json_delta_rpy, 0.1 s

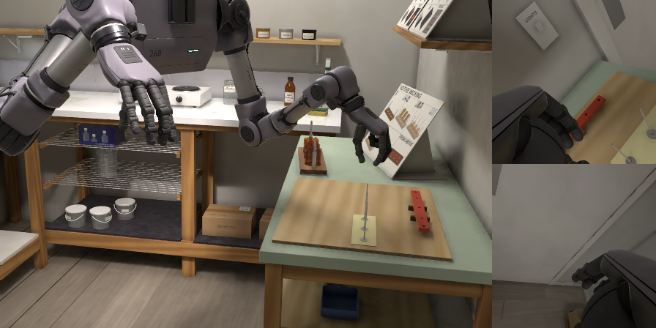R 484 -394 364, 0 0 -100, 100 0 0, 96, tips 15 -12 123, 26 105 124, 5 106 125, -16 106 122, -40 102 103. L 460 346 168, 0 -1 -100, -96 -28 1, 23, tips 15 -28 124, 22 -66 126, 5 -66 125, -11 -40 66, -27 -38 60. Base. Camera 1224 -925 571, -66 69 -28, 72 70 2

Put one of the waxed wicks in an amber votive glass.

{"base": {"forward": 4.7, "left": -5.7, "turn_left": -0.7}}
